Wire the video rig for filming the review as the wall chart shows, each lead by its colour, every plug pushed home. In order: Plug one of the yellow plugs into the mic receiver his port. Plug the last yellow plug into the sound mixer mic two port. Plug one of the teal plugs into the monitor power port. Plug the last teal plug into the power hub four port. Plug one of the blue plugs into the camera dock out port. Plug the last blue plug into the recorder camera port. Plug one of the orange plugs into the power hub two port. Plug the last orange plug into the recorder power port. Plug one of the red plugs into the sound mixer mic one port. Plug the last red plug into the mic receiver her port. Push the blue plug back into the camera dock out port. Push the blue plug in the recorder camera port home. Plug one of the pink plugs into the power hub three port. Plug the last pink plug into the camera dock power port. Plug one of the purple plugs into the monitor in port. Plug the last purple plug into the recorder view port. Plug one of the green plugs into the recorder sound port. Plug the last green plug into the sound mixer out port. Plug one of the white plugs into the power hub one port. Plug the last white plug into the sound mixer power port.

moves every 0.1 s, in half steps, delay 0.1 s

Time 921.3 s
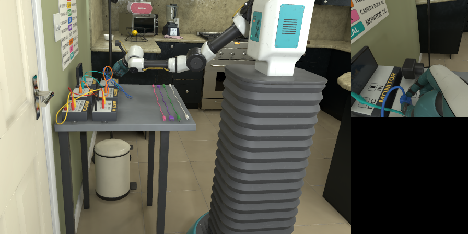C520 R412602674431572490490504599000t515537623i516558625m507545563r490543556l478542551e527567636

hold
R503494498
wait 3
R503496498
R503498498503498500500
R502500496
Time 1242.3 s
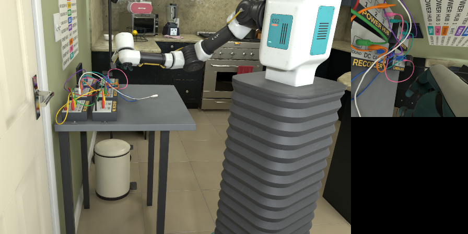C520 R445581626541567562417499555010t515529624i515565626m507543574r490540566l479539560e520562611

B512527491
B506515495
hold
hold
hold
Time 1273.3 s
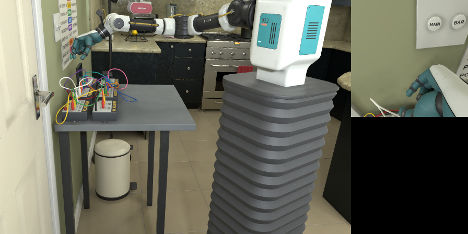C520 R396565596484579441403500526011t515528625i515566625m506544574r490540566l478539559e510530629

hold
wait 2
B494502500
R504496499 B483506500
B470510500
B460514500
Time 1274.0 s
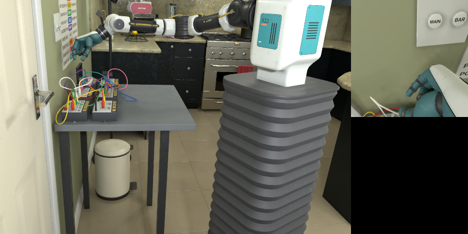C520 R398566596485579441403501526011t515528625i515566625m506544574r490540566l478539559e513530630

B450518500
B443520500
B439521500
B437522500
B438522500
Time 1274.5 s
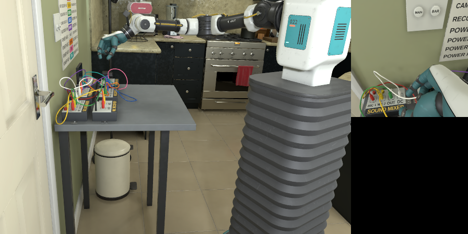C520 R426564604484579441403500526011t515528625i515566625m506544574r490540566l478539559e539529638

B442521500
B447519500
B455516500
B465512500
B478508500
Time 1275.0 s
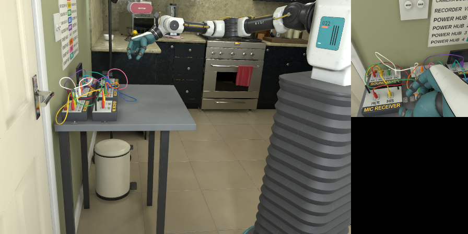C520 R457564612484579441403500526011t515528625i515566625m506544574r490540566l478539559e569530645

B490504500
hold
hold
hold
hold
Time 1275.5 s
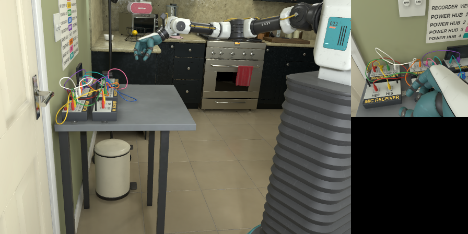C520 R461565614484579440403500526011t515528625i515566625m506544574r490540566l478539559e575531646

hold
hold
hold
hold
hold
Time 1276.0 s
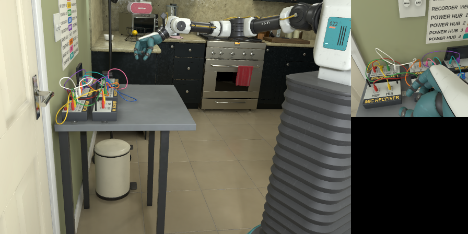C520 R462565614484579441403500526011t515528625i515566625m506544574r490540566l478539559e575530647

hold
hold
hold
hold
hold
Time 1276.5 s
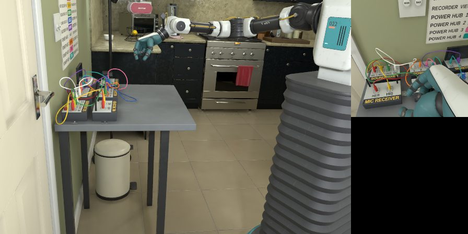C520 R462565614484579441403500526011t515528625i515566625m506544574r490540566l478539559e575530647

hold
hold
hold
hold
hold
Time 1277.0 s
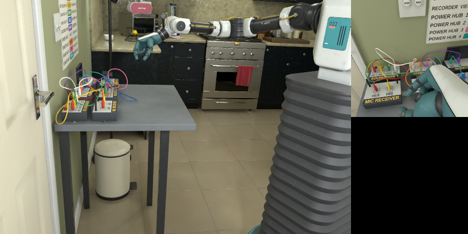C520 R462565614484579441403500526011t515528625i515566625m506544574r490540566l478539559e575530647

done
